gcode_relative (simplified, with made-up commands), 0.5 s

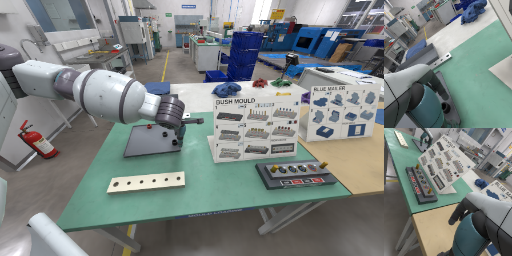R 776 -586 1033, 0 1 -100, 35 94 1, 45, tips 21 13 153, 21 103 155, 9 54 93. L 607 287 929, -1 -1 -100, -85 -52 1, 30, tips 21 -23 153, 22 -93 155, 9 -54 92. Base. Head 26 39. Camera 221 37 1374, 70 33 -64, 43 -90 0

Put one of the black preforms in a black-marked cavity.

T1 G91 G1 X0.0 Y0.0 Z0.0 A0.0 B0.0 C0.0 S45.3
T2 G91 G1 X16.7 Y41.2 Z-25.8 A0.2 B-0.1 C-1.2 S30.1
